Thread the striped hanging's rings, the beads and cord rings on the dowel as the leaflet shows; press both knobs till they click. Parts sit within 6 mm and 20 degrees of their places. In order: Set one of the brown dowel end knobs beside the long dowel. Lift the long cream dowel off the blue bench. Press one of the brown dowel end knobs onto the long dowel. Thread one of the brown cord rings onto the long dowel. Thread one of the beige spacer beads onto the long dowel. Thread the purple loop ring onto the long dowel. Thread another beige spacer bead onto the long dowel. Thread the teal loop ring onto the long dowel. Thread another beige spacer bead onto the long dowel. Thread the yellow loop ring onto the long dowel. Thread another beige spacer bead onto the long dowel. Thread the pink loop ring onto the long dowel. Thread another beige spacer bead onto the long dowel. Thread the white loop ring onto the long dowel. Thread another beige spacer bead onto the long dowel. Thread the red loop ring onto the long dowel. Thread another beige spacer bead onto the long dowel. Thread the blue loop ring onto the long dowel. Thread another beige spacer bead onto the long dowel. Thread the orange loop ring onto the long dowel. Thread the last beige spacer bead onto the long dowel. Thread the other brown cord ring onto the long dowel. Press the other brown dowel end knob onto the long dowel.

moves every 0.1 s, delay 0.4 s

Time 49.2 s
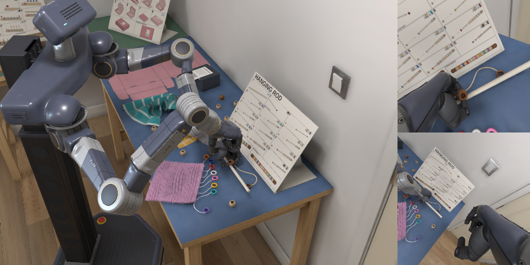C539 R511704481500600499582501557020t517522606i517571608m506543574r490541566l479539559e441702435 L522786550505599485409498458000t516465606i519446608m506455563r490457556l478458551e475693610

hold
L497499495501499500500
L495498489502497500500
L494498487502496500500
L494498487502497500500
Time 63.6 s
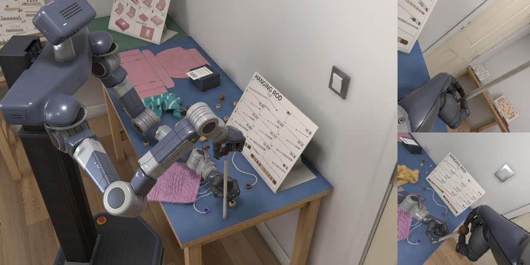C539 R513714487499600500571500570009t518529607i518563608m506544565r490542558l478541552e443708438 L514763486492495400401493508000t516465606i519446608m506455563r490457556l478458551e435761591

R500502501
hold
R499500501
hold
hold
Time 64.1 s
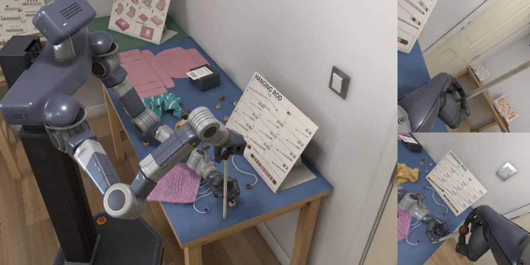C539 R514717487499600500571500570009t518529607i518563608m506544565r490542558l478541552e442710438 L514763486492495400401493508000t516465606i519446608m506455563r490457556l478458551e435761591

hold
R499501501
R499503501
R499504501
R499504501
R499504501
R499503501
hold
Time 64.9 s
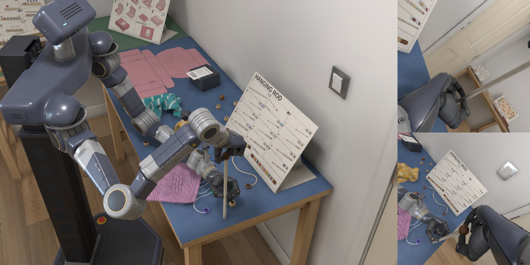C539 R514718487499600500571500570009t518529607i518563608m506544565r490542558l478541552e442712438 L514763486492495400401493508000t516465606i519446608m506455563r490457556l478458551e435761591

hold
hold
Rt500502499i500497499
R499500501t501500500i500499500
Rt500498500i500501500
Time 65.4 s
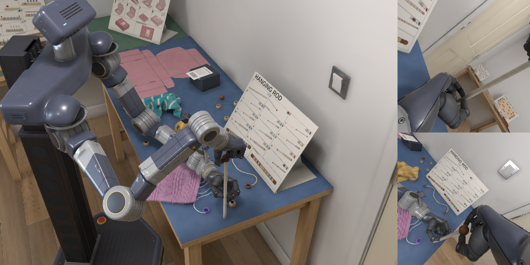C539 R514720487499600500571500570009t518529607i518563608m506544565r490542558l478541552e442713438 L514763486492495400401493508000t516465606i519446608m506455563r490457556l478458551e435761591

Rt500497501i500503500
Rt499496499i500504499
Rt499496500
Rt499499499i499503499m500499503r500500502l500500502
Rm500500506r500499504l500500503
Ri500501500m500500506l500500503
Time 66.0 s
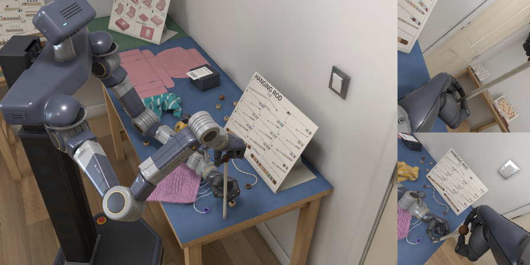C539 R514720487499600500571500570014t518526607i518566609m506544565r490542558l478541552e442713438 L514763486492495400401493508000t516465606i519446608m506455563r490457556l478458551e435761591

Rm500500506l501497504
Rr500500502l501498503
Rm500500503r500500502l501499503
R499496502r500500502l500500502e499496498
R499490502500500499500r500500502l500500502
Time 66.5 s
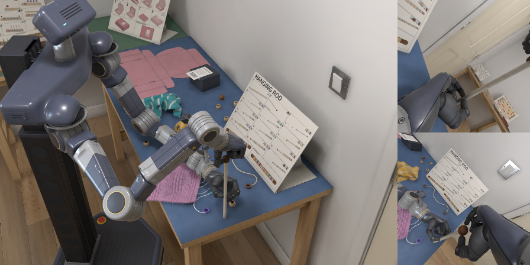C539 R514720487499600500571500570016t517525606i517569608m506544571r490541562l478540556e442713438 L514763486492495400401493508000t516465606i519446608m506455563r490457556l478458551e435761591

R499485501r500500502
R498484501
R498488501r500499501
hold
hold
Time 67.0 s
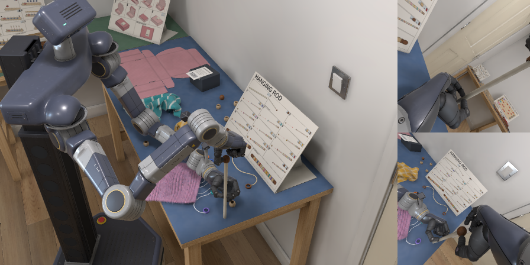C539 R514717487500600500571500570016t517525606i517569608m506544574r490541565l479539559e442710438 L514763486492495400401493508000t516465606i519446608m506455563r490457556l478458551e435761591

Lt500488495i504515487
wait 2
R500501501t501505500i501495500
R500503501499500500500
Ri500495500
Rt500502500i500495500
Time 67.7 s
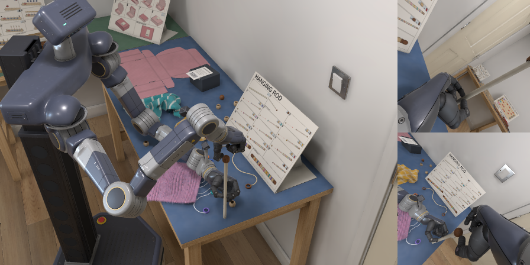C539 R514714487500600500571500570016t517525606i517569608m506544574r490540566l479539560e443708438 L514763486492495400401493508000t516465606i519446608m506455563r490457556l478458551e435761591

R499500501i500495500
Rt500502500i501495500
R499501501t500503500i501495500
R499502501t500504500i501495500
R500502501t500504500i500495500
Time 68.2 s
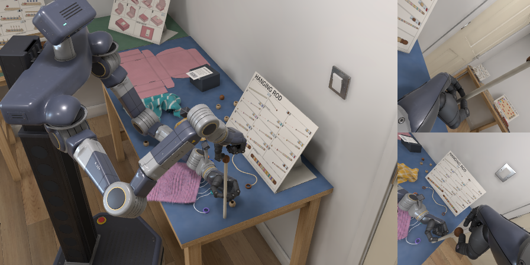C539 R514715487500600500571500570008t518530607i518562608m506544574r490540566l479539560e443709438 L514763486492495400401493508000t516465606i519446608m506455563r490457556l478458551e435761591

R500503501t500503500i500495500
R499505501t500503500i500496500
R498507501t500503500
R499509501t500504500i500498500
R500513500
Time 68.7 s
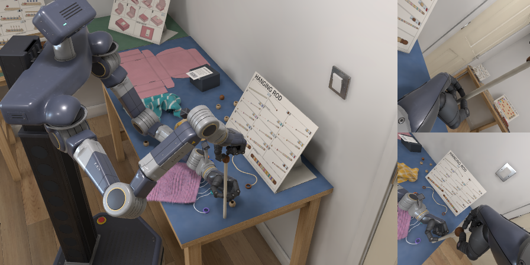C539 R514716487500600500571500570000t518535607i519555608m506544574r490540566l479539560e442710438 L514763486492495400401493508000t516465606i519446608m506455563r490457556l478458551e435761591

R501515500t500504500
R500517499t500503501
R500520499
R500522499
R500522498t500500503i499503504
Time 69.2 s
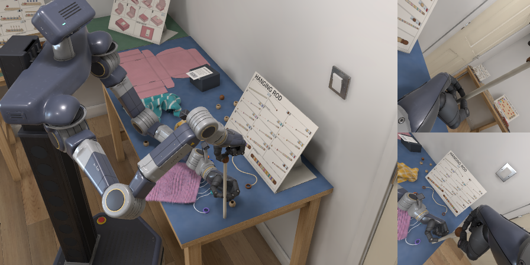C539 R514717488501600500571499570000t517538605i519551606m506544574r490540566l479539560e442711438 L514763486492495400401493508000t516465606i519446608m506455563r490457556l478458551e435760591

Ri499504504
Ri499504504
Rt501502501i500498502m500500499r500500499l500500499
R500519498t501505500i500494501m500500498r500500498l501500498
R500514498t501500502i500499503
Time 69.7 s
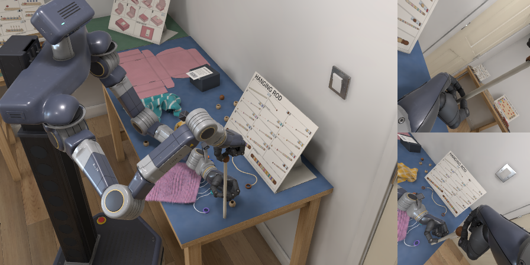C539 R514718488502600501571498570000t517540602i520552603m506544574r490540566l479539560e442712438 L514763486493495400401493508000t516465606i519446608m506455563r490457556l478458551e435760591

R499507498t500492505i498510505m500499500r500500501l501500500
R499501499t499485505i497517505m500500502l500500501e499496498
R499495500t499483505i497519505e500493498
R499493501t500488503i497518505m500500501l500500501 L497501500
R498492501t500495500i498509502
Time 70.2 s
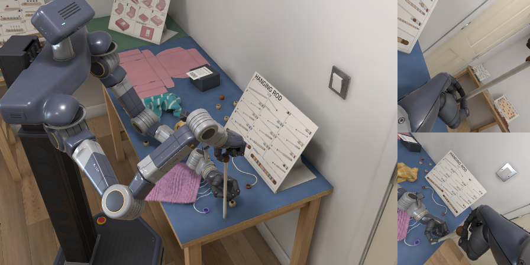C539 R514718487501600500571499570000t518540602i520552602m506544573r490540564l479539558e442712438 L514763486492495400401493508000t516465606i519446608m506455563r490457556l478458551e435760591

R498493501t500499500i500501500
R499496501i501497499
hold
Ri500498500
hold
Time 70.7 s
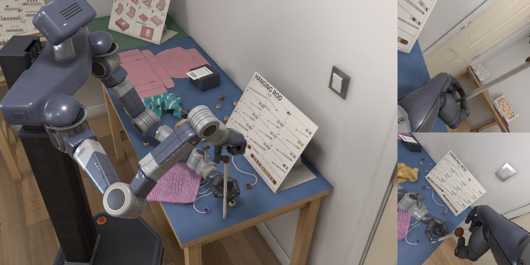C539 R514715487500600500571500570020t517523607i516574608m506543574r490540566l479539559e442709438 L514763486492495400401493508000t516465606i519446608m506455563r490457556l478458551e435761592

hold
R497506502
R496513502
R497515502
R498513502
R499510501
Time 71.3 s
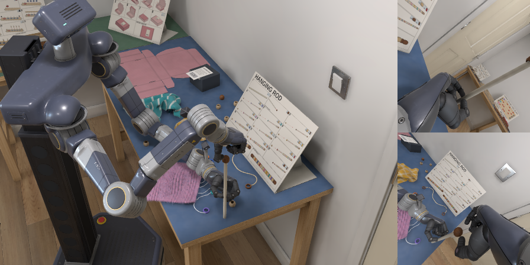C539 R514716487500600500571500570018t517524607i517570608m506543574r490540566l479539560e442709438 L514763486492495400401493508000t516465606i519446608m506455563r490457556l478458551e435761592

R499506501
R499504501
hold
hold
Rm500500501
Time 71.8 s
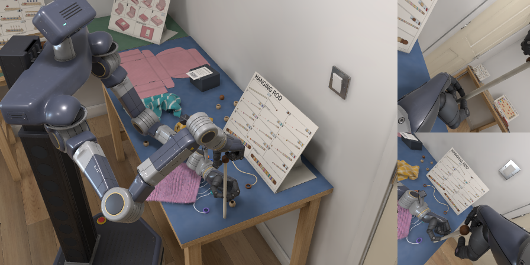C539 R513722487500600500571500570018t517524607i517570608m506543574r490540566l479539560e440714438 L513763486492495400401493508000t516465606i519446608m506455563r490457556l478458551e435761592

Rt500503500i500496500
Rt501504500i501495500
Rt501504500i501495500
Rt501503500i501495500
Rt500502500i500495500
Rt500502500i499500500
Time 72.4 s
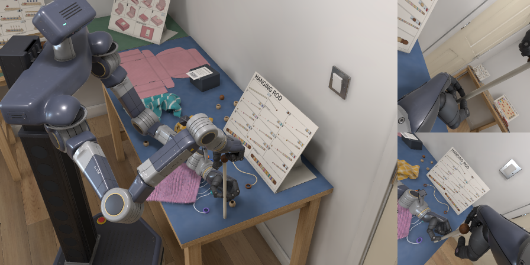C539 R513723487500600500571500570016t517525607i517568608m506543574r490540566l479539560e440714438 L513763486492495400401493508000t516465606i519446608m506455563r490457556l478458551e435761592

Rt500499500i500499500
Rt500501499i501497499m500500499r500500499l500500499
Rt500502498i501495498m500500497r500500497l500500497
Rt500501499i501497499
Rt500502499i500497499m500500497r500500497
Rm500500497r500501498l501501498
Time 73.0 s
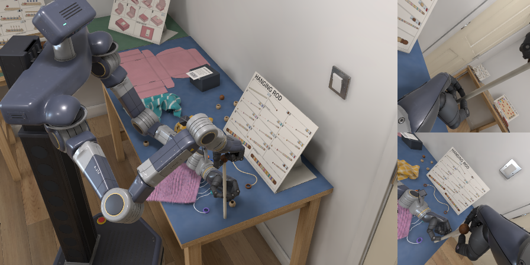C539 R513723487500600500571500570010t518528607i518564608m506543574r490540566l479539559e440714438 L513763486492495400401493508000t516465606i519446608m506455563r490457556l478458551e435761592

Rr500501498
hold
R499497501
R499496501
R499495501
R499495502500500499500
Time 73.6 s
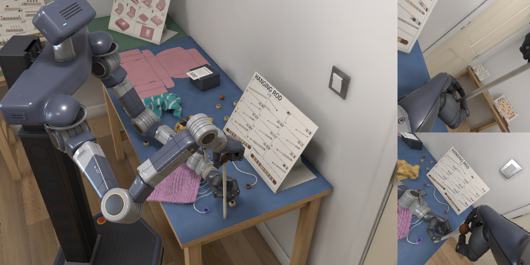C539 R513723487500600500571500570009t518529606i518563608m506543569r490541561l479540555e440714438 L513763486492495400401493508000t516465606i519446608m506455563r490457556l478458551e435761592

R499496502
Ri501495498m500501499r500501499l500500499
Rt500502499m500501498 Lt502488495i503515488
Rt500503499i501494497r499501498l500501498
Ri501494497m500500498r499501498
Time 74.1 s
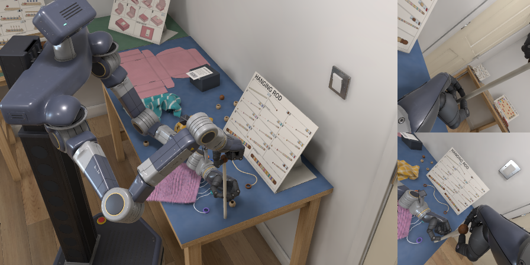C539 R513722488501600500571500570009t518529607i518563609m506543569r490541561l479540555e441714438 L514763486492495400401493508000t516465606i519446608m506455563r490457556l478458551e435761592

Rt500504498m500500498
Rt500503498i501496498
R499498501t500501500i500499500m500500501
Rt500499500i500501500r500500501l500500501
Rt500497501i500502500
Rt500496500i500503499
Rt499495500i499504500
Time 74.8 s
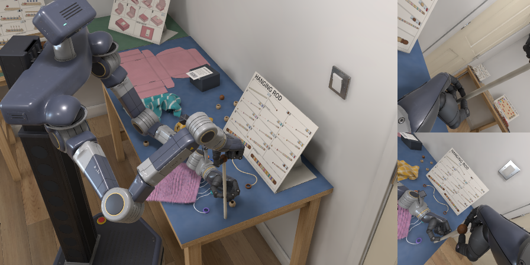C539 R513721488501600500571500570009t518529607i518563609m506544566r490542559l479541553e441714438 L514763486492495400401493508000t516465606i520446608m506455563r490457556l478458551e435761592

Rt499496499i499506499m500500503r500499503l501499502
Rt499498499m500499505r500498503l501498503
Rm500500505r500499504l500499503
Rm500500504r500499503l500499503
R499499501r500500502
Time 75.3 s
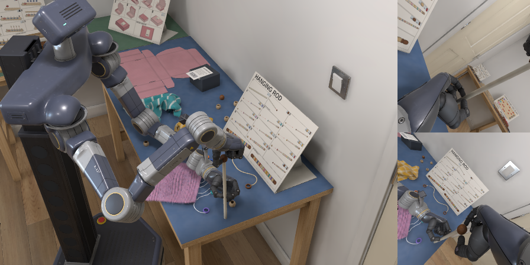C539 R513721488501600500571500570017t517524607i517568608m506544567r490542560l478541554e441714438 L514763486492495400401493508000t516465606i520446608m506455563r490457556l478458551e435761592

R499494501m500500502r500500502
R499490501l501500501
R498488502498499498500
R497487503496498495500e500490497
R495491503494497492500
